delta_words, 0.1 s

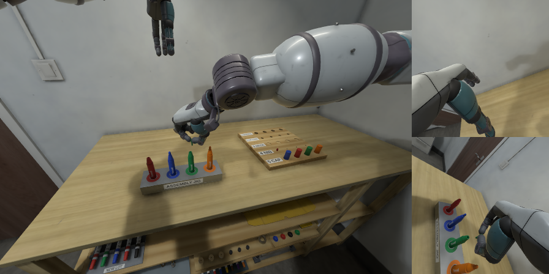R -49 257 403, 3 96 29, -88 -12 46, 0, tips 24 44 133, 28 67 136, 9 55 85. L -136 -14 555, 0 100 0, 41 0 -91, 119, tips 22 14 152, 30 -130 154, 6 -130 154. Base. Camera 1262, 0 52 86, 100 0 0

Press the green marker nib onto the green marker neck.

R left 2 down 4 near 5t501502499i500498499m500500500 L right 0 B500500500
